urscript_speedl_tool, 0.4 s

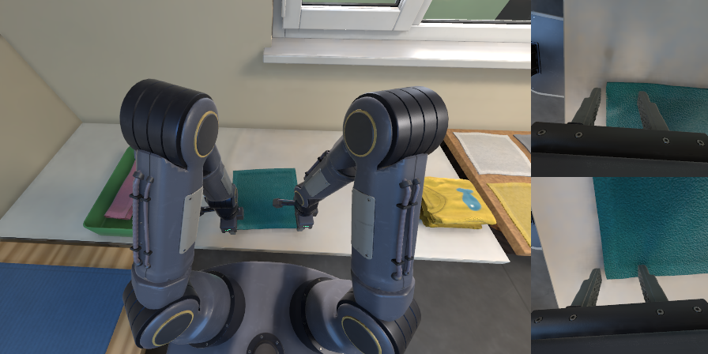R 123 703 294, 0 100 4, -4 -4 100, 50. L -117 702 281, 0 100 4, -5 -4 100, 50. Base. Head 3 55. Camera 727, 0 82 57, 100 0 0

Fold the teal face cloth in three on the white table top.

speedl(in_tool([0.000, -0.001, 0.019, 0.00, 0.00, 0.00]), a=5) # right
rq_move(139) # right
speedl(in_tool([0.000, 0.000, 0.020, 0.00, 0.00, 0.00]), a=5) # left
rq_move(139) # left
set_base([0.000, 0.000, 0.000])
set_head([0.00, 0.00])
